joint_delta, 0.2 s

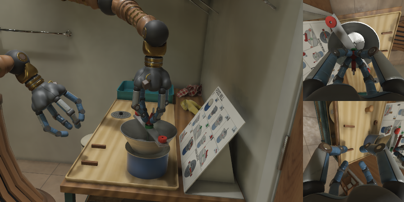R joints 70 55 -131 136 4 -75 114, 510 -110 945, 59 18 -78, 72 -56 41, 60, tips 0 -39 179, 39 0 179, 0 40 179, -40 0 179. L joints 2 81 -100 56 -92 77 -79, 792 -86 1007, 0 0 -100, -68 -73 0, 17, tips 0 17 177, 17 -1 177, 1 -19 178, -20 1 178. Torso joints 485. Base. Camera 958 -901 1337, -19 93 -31, 97 22 6

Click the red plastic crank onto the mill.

R500500501501500499500499t500500500i500500500m500500500r500500500 L503501501505501499500485t500482489i473501482m499531480r531498480 B500500500
